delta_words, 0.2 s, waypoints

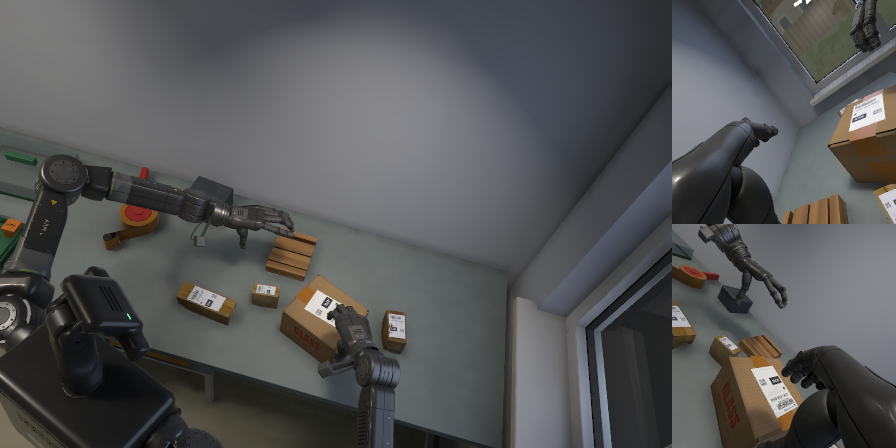R 190 1173 603, -14 95 29, -19 -31 93, 79, tips 15 0 124, 21 93 125, 4 93 126, -13 94 121, -27 95 107. L 11 1203 885, 57 82 1, -82 57 0, 96, tips 13 28 115, 22 -121 117, 4 -121 116, -13 -121 112, -28 -118 91. Base. Camera 1387, 13 77 62, 99 -16 0

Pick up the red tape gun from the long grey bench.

R left 24 up 19 away 6 tipnear 8 cw 14 tipright 1 close 1t500500500i500500500m500500500r500500500l500500500 L left 50 up 5 away 20 cw 1 tipleft 4t501500499i500497497m500500500r500501500l500500500 B500500500
